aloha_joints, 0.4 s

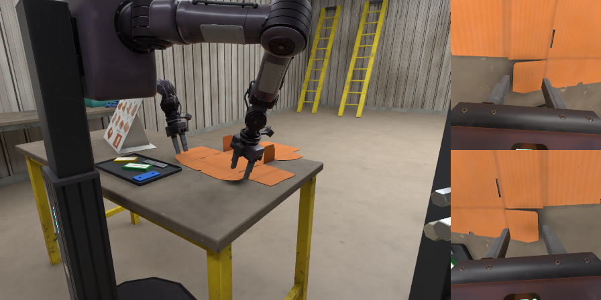R joints 82 64 -119 113 -44 -2 -48, 369 -204 843, 0 34 -94, 0 -94 -34, 56. L joints 65 62 -98 113 -51 -9 -46, 368 167 844, 1 -34 -94, 1 -94 34, 56. Torso joints 791. Base. Camera -265 -841 1181, 64 72 -28, 74 -67 -2
[1.135, 1.078, -1.708, 1.977, -0.892, -0.151, -0.805, 0.51, 1.437, 1.120, -2.074, 1.968, -0.762, -0.031, -0.834, 0.51, 0.791, 0.000, 0.000, 0.000]

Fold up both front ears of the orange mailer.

[1.122, 1.042, -1.742, 1.946, -0.832, -0.144, -0.815, 0.51, 1.387, 1.083, -2.071, 1.937, -0.702, -0.029, -0.842, 0.51, 0.792, 0.000, 0.000, 0.000]
